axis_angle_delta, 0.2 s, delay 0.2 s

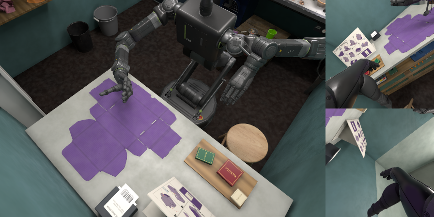R 705 20 1097, 94 21 27, -28 92 27, 96, tips 15 -12 123, 21 106 124, 4 106 125, -13 107 122, -28 104 102. L 323 356 1058, 0 0 -100, -100 0 0, 96, tips 15 12 123, 21 -106 124, 4 -106 125, -13 -107 122, -28 -104 102. Base. Camera 931 470 1804, -39 -32 -86, -67 75 2

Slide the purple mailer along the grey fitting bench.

right position: 2.5 -9.8 -16.8; rotation: 0.12 0.96 -0.23 45.3; thumb: 0.0 0.0 0.0; index: 0.0 0.0 0.0; middle: 0.0 0.0 0.0; ring: 0.0 0.0 0.0; little: 0.0 0.0 0.0
left position: 0.0 0.0 0.0; rotation: 0.78 -0.63 0.07 0.1
base: 0.0 0.0 0.0
